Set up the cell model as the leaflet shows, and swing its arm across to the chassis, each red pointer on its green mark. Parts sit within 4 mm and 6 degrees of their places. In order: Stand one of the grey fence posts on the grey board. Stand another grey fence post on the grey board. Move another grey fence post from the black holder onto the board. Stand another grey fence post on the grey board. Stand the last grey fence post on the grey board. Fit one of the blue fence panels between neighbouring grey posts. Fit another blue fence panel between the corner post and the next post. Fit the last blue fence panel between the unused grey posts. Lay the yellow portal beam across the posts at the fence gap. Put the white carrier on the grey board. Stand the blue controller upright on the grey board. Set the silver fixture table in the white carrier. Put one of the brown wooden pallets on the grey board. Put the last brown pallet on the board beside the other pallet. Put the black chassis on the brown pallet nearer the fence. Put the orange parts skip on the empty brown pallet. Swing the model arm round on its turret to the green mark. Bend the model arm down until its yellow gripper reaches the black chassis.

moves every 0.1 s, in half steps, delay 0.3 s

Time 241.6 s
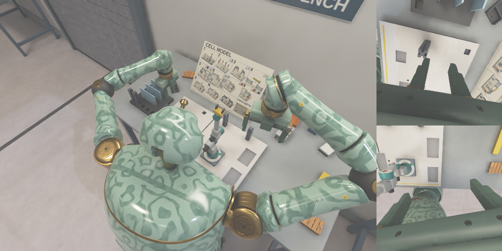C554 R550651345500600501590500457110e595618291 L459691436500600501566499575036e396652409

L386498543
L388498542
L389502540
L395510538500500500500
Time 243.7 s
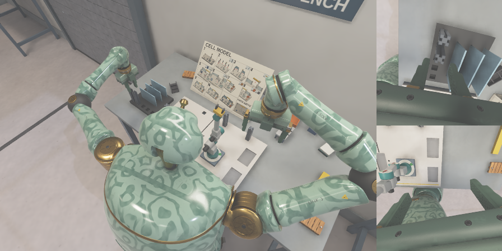C554 R550651345501600501590500457110e595618291 L408697455500600501566499575036e370659395

L498572501
L500550500
L500524500501500502477
L502510499
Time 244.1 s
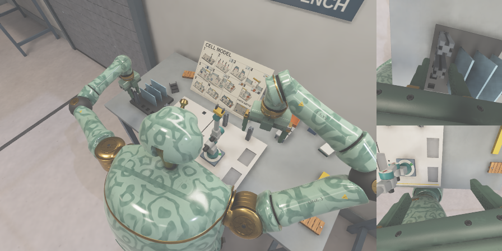C554 R550651345501600501590500457110e595618291 L408711456500600500566500575036e370663395

L500504497
L499504498
hold
hold
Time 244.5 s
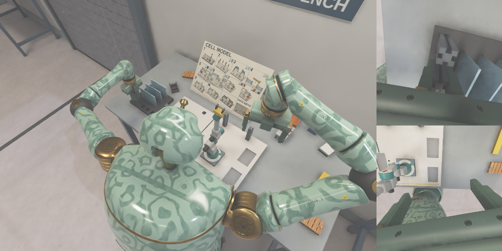C554 R550651345501600501590500457110e595618291 L408716456500600501566500576020e370665395

L500504500500500500504
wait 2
L500462500
L500418500
L503390498
L509384495
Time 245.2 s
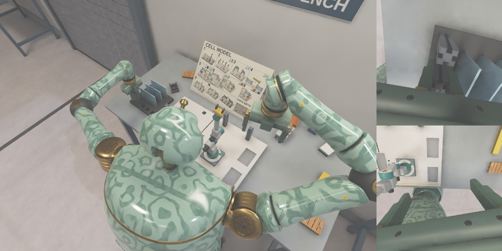C554 R550651345501600501590500457110e595618291 L408716456500600501566499576020e369665395

L533390490
L559404485
L587436478
L608468472499500498500
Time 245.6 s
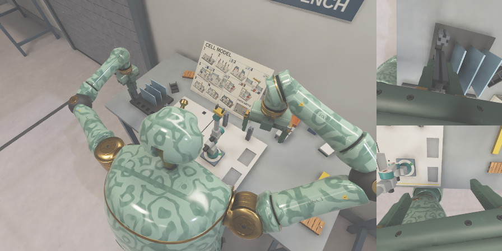C554 R550651345501600501590500457110e595618291 L409695456500600501566499575020e371659396

L615488469
L615496469
L617498468
L617498468
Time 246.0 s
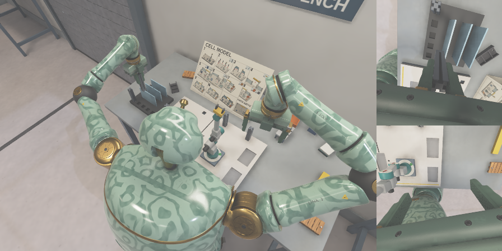C554 R550651345501600501590500457110e595618291 L427681451500600501566499576020e380651402

L618498469
L615498469
L615500469
L615500469
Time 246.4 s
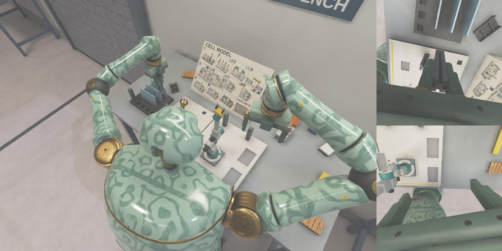C554 R550651345501600501590500457110e595618291 L453681444500600501565500576020e394648408

L615500469
L615506469
L605530472
L591558477
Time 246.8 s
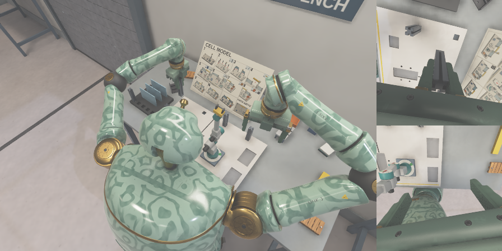C554 R550651345501600501590500457110e595618291 L479681437500600500566500576020e414645411

L559588485
L527604492
L509592498
L500566500500500500500
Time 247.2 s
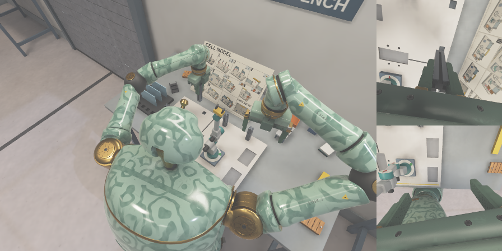C554 R550651345501600501590500457110e595618291 L502688431500600500566500576020e434647411

L499534498
L499510498
hold
hold
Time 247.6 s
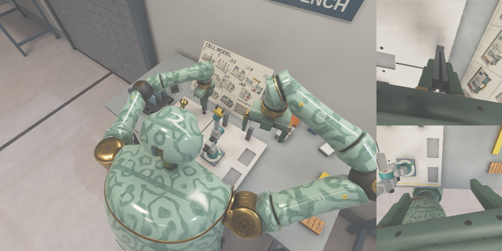C554 R550651345501600501590500457110e595618291 L506707431500600500565500576020e437660411

hold
hold
L497498500
hold
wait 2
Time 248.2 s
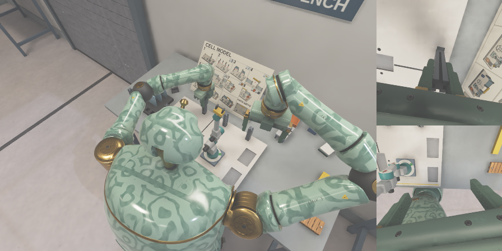C554 R550651345501600501590500457110e595618291 L506708430500600500565500576020e436661411

L498500501
L498506501
L498508504502500499500
L498508504
L498508501
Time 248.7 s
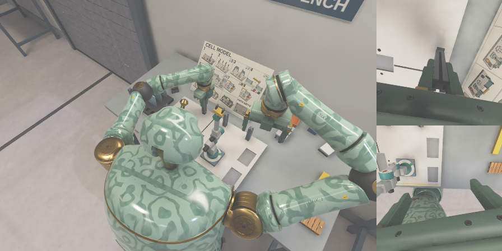C554 R550651345501600501590500457110e595618291 L506709431500600500565500576020e436661411

L500510500
L500510500
L499510498
L499510498
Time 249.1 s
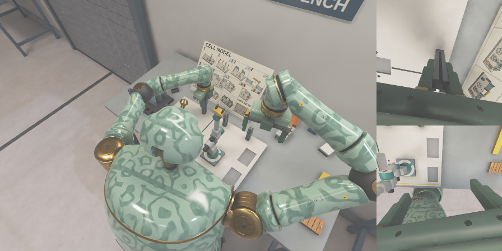C554 R550651345501600501590500457110e595618291 L506711431500600501565499576020e436662411

L500512500
L500510500
L499510498
L499508498
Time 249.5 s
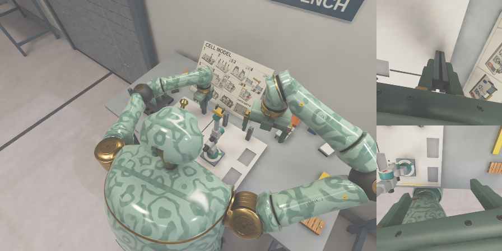C554 R550651345501600501590500457110e595618291 L506713431500600501566499576020e436664411

L500504500
hold
hold
L500502500500500500516
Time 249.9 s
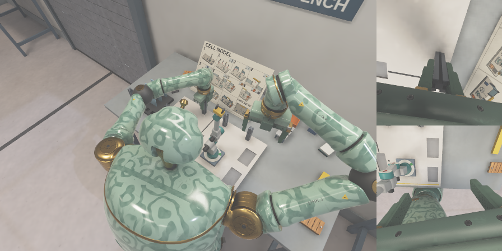C554 R550651345501600501590500457110e595618291 L506715431501600501565499576020e436665411

L500500500
hold
hold
hold
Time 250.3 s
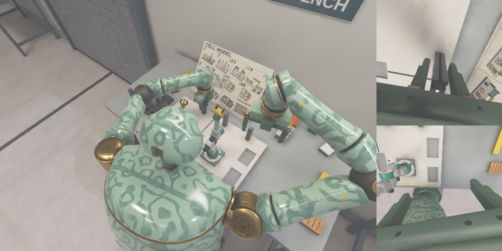C554 R550651345501600501590500457110e595618291 L506715432500600501565499576034e436665411

L499498498
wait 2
L500468500
L500436500
L499426498
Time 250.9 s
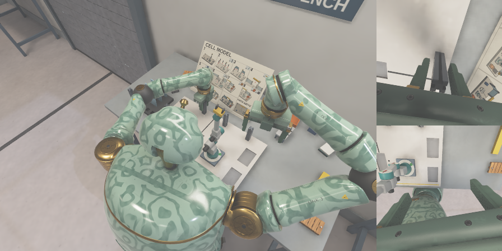C554 R550651345501600501590500457110e595618291 L506715432500600501565499576036e436665411

L493428501500496500500
L459434512500478500500
L420444524500460500500
L394462529500452500500
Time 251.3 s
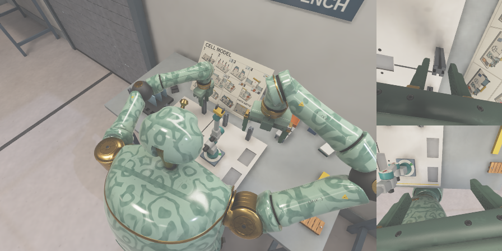C554 R550651345501600501590500457110e595618291 L506705431500600501565499576036e436658411

L383482532498450501500
L380494535498450501500
L377496534498450501500
L377496534498450501500
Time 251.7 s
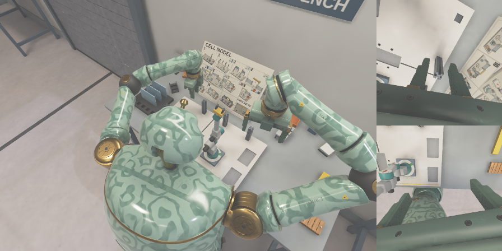C554 R550651345500600501590500457110e595618291 L494693435501600501549498587036e422650412

L379498533498450501500
L379498533498450501500
L379496533501450502500
L381496532501450502500
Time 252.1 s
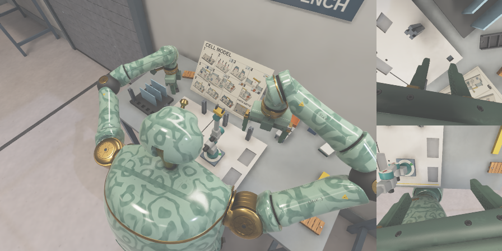C554 R550651345500600501590500457110e595618291 L464691444501600501508499600036e401648410

L379496533498450501500
L380496535498450501500
L380496535501450502500
L381502532501452502500
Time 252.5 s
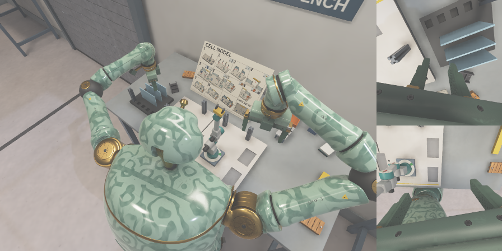C554 R550651345500600501590500457110e595618291 L441691450501600501474499597036e384648403

L389508530501454502500
L425524520501468502500
L465538510501484502500
L487526503
